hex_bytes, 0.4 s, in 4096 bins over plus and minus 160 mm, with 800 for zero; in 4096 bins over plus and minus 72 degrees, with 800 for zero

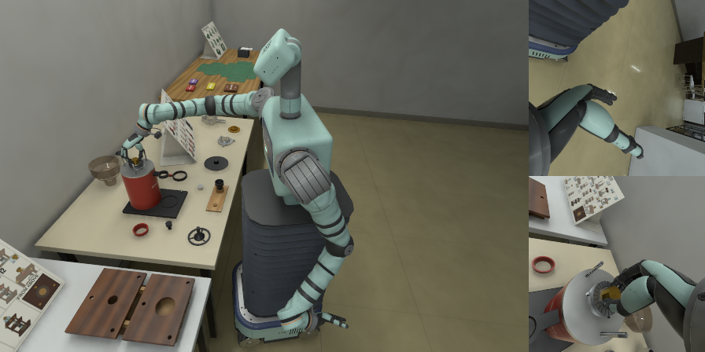R -487 675 931, 0 100 0, -86 0 -50, 19, tips 13 24 104, 18 55 104, 3 55 104. L 327 981 444, 95 -7 -30, -23 -81 -54, 81, tips 13 10 103, 18 -89 104, 3 -90 105. Base. Camera 1633, 3 62 79, 100 -5 0

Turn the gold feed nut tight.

7FF7FF806806803AD4F6A8048167F37FB7DF7F88097E0800800800800800800800000800800800800800800800800800801802801
